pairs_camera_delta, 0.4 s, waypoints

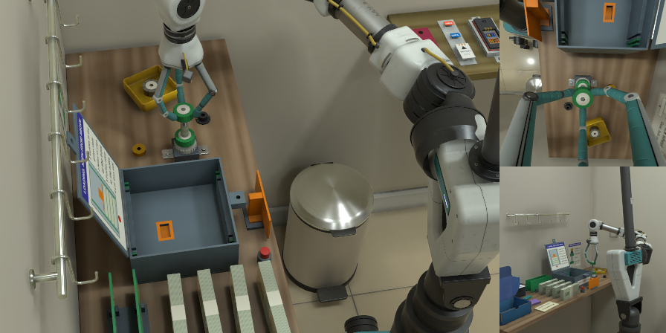R -137 -117 1578, -3 64 77, -95 -25 17, 36, tips 0 -24 199, 21 12 199, -22 13 199. Base. Camera 1276, 4 -64 -77

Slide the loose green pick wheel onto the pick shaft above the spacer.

position x=-1 y=+7 z=+9 grip=-15 thumb thumb_x=+0 thumb_y=+13 thumb_z=-3 index index_x=-16 index_y=-9 index_z=-5 middle middle_x=+17 middle_y=-10 middle_z=-6 | base forward=+0 left=+0 turn_left=+0.0
